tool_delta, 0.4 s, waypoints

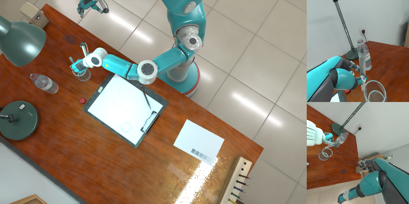R -239 816 512, 0 100 0, -98 0 -18, 63, tips 10 -8 81, 14 69 82, 3 70 83, -8 70 80, -19 69 68. L -351 986 371, -47 79 39, 73 10 68, 2, tips 10 -22 83, 11 -39 83, 4 -29 45, -7 -27 40, -14 -26 36. Camera 1180, 0 98 20, 100 0 0

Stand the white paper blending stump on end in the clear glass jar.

R500500500 L513497510500515482498t501494498i501505498m500500501r500500500l500500500
